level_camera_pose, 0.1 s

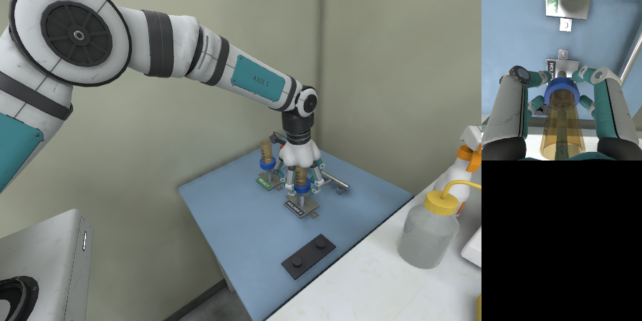R 100 444 493, 1 100 -1, 95 -1 -32, 65, tips 0 -40 146, 39 -13 146, 24 33 147, -24 33 146, -39 -12 146. Base. Camera 538, -10 56 82, 98 17 0
R525611373501600499595499468065t500500500i500500500m500500500r500500500l500500500 B500500500

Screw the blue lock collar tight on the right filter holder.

R525611373501600500599499512065
